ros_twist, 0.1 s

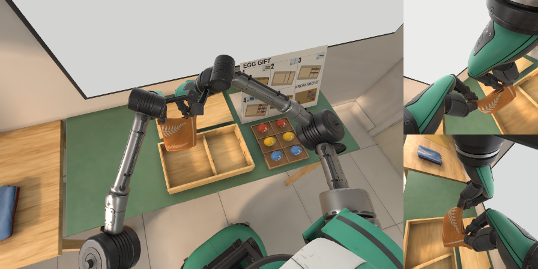R 576 -127 340, -7 -4 -100, 86 51 -8, 0, tips 17 38 125, 25 52 126, 6 48 126, -10 43 56, -22 42 51. L 606 -44 344, -7 3 -100, -94 34 7, 0, tips 15 -36 126, 24 -49 125, 8 -49 127, -10 -43 56, -22 -42 51. Base. Camera 247 55 909, 37 -27 -89, -57 -82 1

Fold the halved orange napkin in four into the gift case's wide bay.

right_twist: {linear: {x: 0.034, y: -0.011, z: -0.108}, angular: {x: -0.02, y: 0.06, z: 0.06}}
right_gripper: {position: 0.000}
right_thumb: {thumb_x: 0.000, thumb_y: 0.000, thumb_z: 0.000}
right_index: {index_x: 0.000, index_y: 0.000, index_z: 0.000}
right_middle: {middle_x: 0.000, middle_y: 0.000, middle_z: 0.000}
right_ring: {ring_x: 0.000, ring_y: 0.000, ring_z: 0.000}
right_little: {little_x: 0.000, little_y: 0.000, little_z: 0.000}
left_twist: {linear: {x: 0.043, y: -0.006, z: -0.108}, angular: {x: 0.02, y: 0.10, z: 0.01}}
left_gripper: {position: 0.000}
left_thumb: {thumb_x: 0.000, thumb_y: 0.000, thumb_z: 0.000}
left_index: {index_x: 0.000, index_y: 0.000, index_z: 0.000}
left_middle: {middle_x: 0.000, middle_y: 0.000, middle_z: 0.000}
left_ring: {ring_x: 0.000, ring_y: 0.000, ring_z: 0.000}
left_little: {little_x: 0.000, little_y: 0.000, little_z: 0.000}
cmd_vel: {linear: {x: 0.000, y: 0.000}, angular: {z: 0.00}}
